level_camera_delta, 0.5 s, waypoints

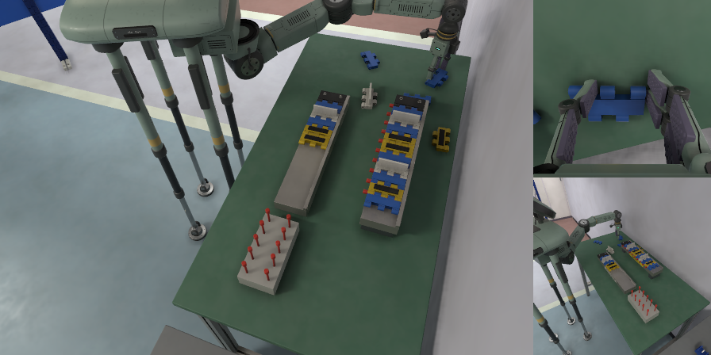R 512 1015 1152, 0 100 0, 67 0 74, 60. Base. Camera 1035, -8 81 58, 100 9 0

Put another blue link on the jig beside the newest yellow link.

R500500500500500500484 B500500500
